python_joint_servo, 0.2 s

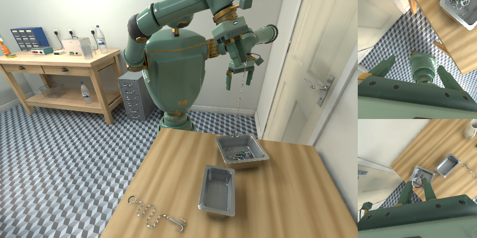R joints 137 4 -99 54 139 -94 61, 630 9 420, 44 22 -87, 33 -94 -7, 28. L joints 124 47 -96 118 145 -112 107, 434 189 227, 0 0 -100, 0 -100 0, 110. Torso joints 253. Camera 1069 -379 585, -77 29 -56, 39 92 -5
right.servo_j([2.392, 0.073, -1.732, 0.945, 2.421, -1.642, 1.070])
right.gripper.move(0.028)
left.servo_j([2.157, 0.820, -1.678, 2.051, 2.527, -1.962, 1.865])
left.gripper.move(0.110)
torso.move(0.253)

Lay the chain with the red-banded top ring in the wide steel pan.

right.gripper.move(0.018)
